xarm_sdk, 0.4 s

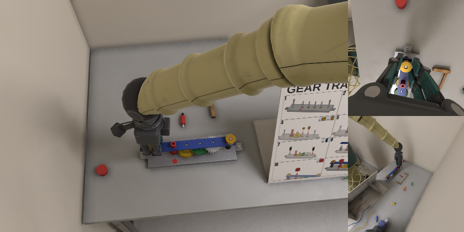R 707 197 77, -1 1 -100, 92 -39 -1, 25. Camera 392 236 829, 44 -14 -89, -34 -94 -2
arm.set_servo_cartesian([707.4, 196.7, 76.8, -179.3, -0.3, 66.8])
arm.set_gripper_position(190)

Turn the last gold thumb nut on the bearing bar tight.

arm.set_servo_cartesian([707.1, 198.1, 79.6, -179.3, -0.3, 67.2])
arm.set_gripper_position(267)
